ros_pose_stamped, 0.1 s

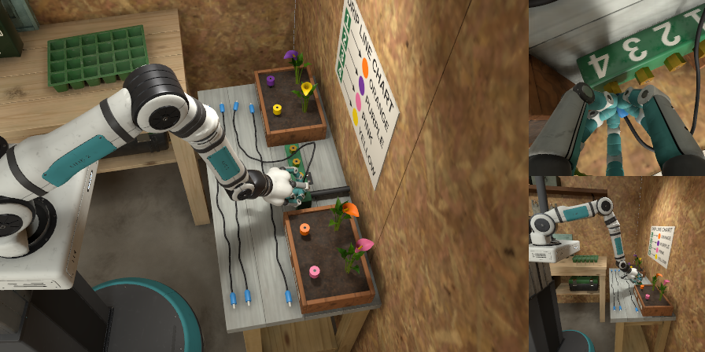R 653 282 84, 66 34 -67, 58 35 74, 11, tips 0 -10 141, 9 -2 140, 12 9 143, -13 9 143, -9 -2 141. Base. Camera 573 -483 1342, -1 54 -84, 100 0 -2
pose: {position: {x: 0.6528, y: 0.2819, z: 0.0835}, orientation: {x: 0.457, y: 0.792, z: 0.341, w: 0.218}}
gripper: {position: 0.0109}
thumb: {thumb_x: 0.0000, thumb_y: -0.0096, thumb_z: 0.1408}
index: {index_x: 0.0088, index_y: -0.0017, index_z: 0.1405}
middle: {middle_x: 0.0122, middle_y: 0.0090, middle_z: 0.1433}
ring: {ring_x: -0.0128, ring_y: 0.0089, ring_z: 0.1431}
little: {little_x: -0.0090, little_y: -0.0016, little_z: 0.1406}
base: {forward: 0.0000, left: 0.0000, turn_left: 0.000}

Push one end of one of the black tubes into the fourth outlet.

pose: {position: {x: 0.6528, y: 0.2826, z: 0.0777}, orientation: {x: 0.457, y: 0.794, z: 0.338, w: 0.215}}
gripper: {position: 0.0000}
thumb: {thumb_x: 0.0000, thumb_y: -0.0027, thumb_z: 0.1358}
index: {index_x: -0.0052, index_y: 0.0018, index_z: 0.1305}
middle: {middle_x: -0.0029, middle_y: -0.0060, middle_z: 0.1293}
ring: {ring_x: 0.0022, ring_y: -0.0061, ring_z: 0.1291}
little: {little_x: 0.0055, little_y: 0.0014, little_z: 0.1301}
base: {forward: 0.0001, left: 0.0000, turn_left: 0.000}
